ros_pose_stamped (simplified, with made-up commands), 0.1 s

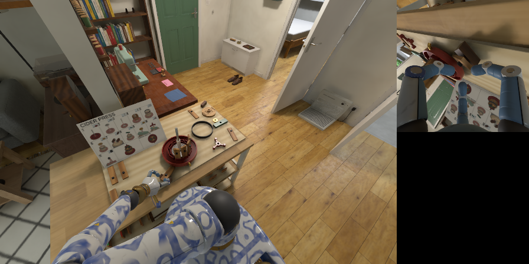R 389 93 88, 40 -55 -73, 64 74 -21, 34, tips 0 -25 132, 22 13 133, -22 12 133. Base. Camera 5 108 853, 55 -36 -75, -55 -83 0
pose: {position: {x: 0.3892, y: 0.0926, z: 0.0881}, orientation: {x: 0.286, y: 0.885, z: -0.217, w: 0.297}}
gripper: {position: 0.0341}
thumb: {thumb_x: 0.0000, thumb_y: -0.0250, thumb_z: 0.1324}
index: {index_x: 0.0219, index_y: 0.0125, index_z: 0.1327}
middle: {middle_x: -0.0219, middle_y: 0.0120, middle_z: 0.1329}
base: {forward: 0.0000, left: 0.0000, turn_left: 0.000}

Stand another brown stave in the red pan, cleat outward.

pose: {position: {x: 0.3868, y: 0.0950, z: 0.0849}, orientation: {x: 0.162, y: 0.898, z: -0.284, w: 0.296}}
gripper: {position: 0.0338}
thumb: {thumb_x: 0.0000, thumb_y: -0.0245, thumb_z: 0.1321}
index: {index_x: 0.0219, index_y: 0.0119, index_z: 0.1327}
middle: {middle_x: -0.0219, middle_y: 0.0120, middle_z: 0.1328}
